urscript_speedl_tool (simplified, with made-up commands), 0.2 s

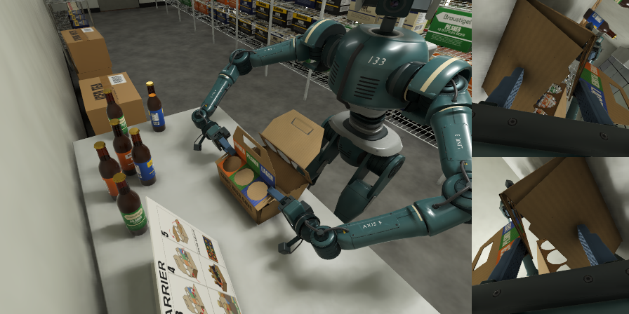R 1 618 724, 63 28 -72, 17 86 48, 75. L 131 619 521, -41 29 86, -48 -88 7, 74. Base. Camera 1507, 1 65 76, 100 -1 0

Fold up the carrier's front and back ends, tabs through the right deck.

right: speedl(in_tool([-0.009, 0.016, 0.005, -0.11, 0.11, -0.32]), a=5)
right: rq_move(94)
left: speedl(in_tool([-0.008, -0.016, 0.005, 0.11, 0.10, 0.33]), a=5)
left: rq_move(93)
set_base([0.000, 0.000, 0.00])
